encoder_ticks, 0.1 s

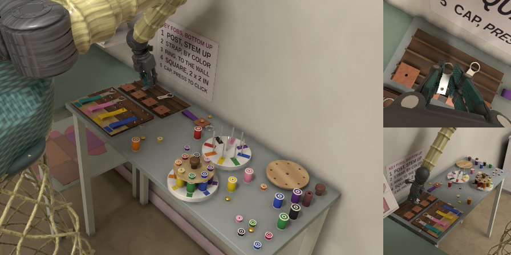R joints 99 -1 41 86 78 42 96, 787 125 69, 34 0 -94, 2 -100 0, 20. Torso joints 845. Base. Camera -363 -900 905, 68 46 -57, 60 -79 7
3176,2041,2520,3030,2932,2522,3142,20,845,0,0,2048

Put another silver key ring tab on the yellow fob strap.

3201,2043,2511,3126,2881,2549,3284,18,846,0,0,2048
